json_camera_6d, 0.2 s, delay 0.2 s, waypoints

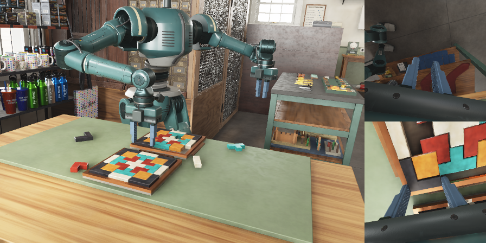R -131 63 1017, -4 96 29, 93 15 -34, 59. L 353 -120 1354, -4 96 29, 65 25 -72, 24. Base. Camera 403, 5 -96 -29
{"right": {"position": [-0.131, 0.063, 1.017], "rotation": [0.370, -0.256, 0.893, 0.928, 0.148, -0.342], "gripper": 0.059}, "left": {"position": [0.353, -0.120, 1.354], "rotation": [0.761, -0.156, 0.629, 0.647, 0.250, -0.720], "gripper": 0.024}, "base": [0.000, 0.000, 0.000]}

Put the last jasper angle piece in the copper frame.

{"right": {"position": [-0.131, 0.065, 1.018], "rotation": [0.359, -0.257, 0.897, 0.933, 0.142, -0.332], "gripper": 0.063}, "left": {"position": [0.353, -0.120, 1.355], "rotation": [0.764, -0.161, 0.624, 0.644, 0.248, -0.724], "gripper": 0.024}, "base": [0.000, 0.000, 0.000]}
